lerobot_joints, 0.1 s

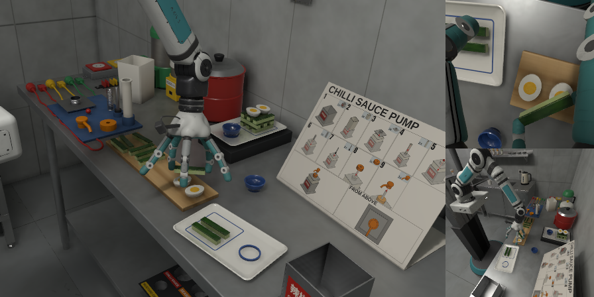R joints 7 48 101 -19 44 -34, 531 -114 100, -23 -20 -95, 71 63 -30, 136, tips 0 -76 148, 100 -33 140, 46 61 147, -46 61 147, -98 -32 141. Torso joints 815. Camera -75 -787 672, 64 60 -48, 70 -71 5
{"j1.pos": 6.9, "j2.pos": 48.4, "j3.pos": 100.7, "j4.pos": -18.8, "j5.pos": 44.4, "j6.pos": -33.6, "grip.pos": 86, "thumb_x.pos": 0.0, "thumb_y.pos": -75.7, "thumb_z.pos": 147.9, "index_x.pos": 100.5, "index_y.pos": -32.6, "index_z.pos": 139.6, "middle_x.pos": 46.2, "middle_y.pos": 60.7, "middle_z.pos": 147.2, "ring_x.pos": -46.2, "ring_y.pos": 60.7, "ring_z.pos": 147.2, "little_x.pos": -97.5, "little_y.pos": -31.7, "little_z.pos": 140.6, "t1.pos": 815.4}

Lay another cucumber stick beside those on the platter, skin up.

{"j1.pos": 11.5, "j2.pos": 49.4, "j3.pos": 99.4, "j4.pos": -16.4, "j5.pos": 46.0, "j6.pos": -28.4, "grip.pos": 84, "thumb_x.pos": 0.0, "thumb_y.pos": -76.6, "thumb_z.pos": 147.7, "index_x.pos": 103.3, "index_y.pos": -33.6, "index_z.pos": 137.5, "middle_x.pos": 44.0, "middle_y.pos": 60.7, "middle_z.pos": 147.7, "ring_x.pos": -44.2, "ring_y.pos": 60.7, "ring_z.pos": 147.8, "little_x.pos": -97.9, "little_y.pos": -31.7, "little_z.pos": 141.0, "t1.pos": 815.4}
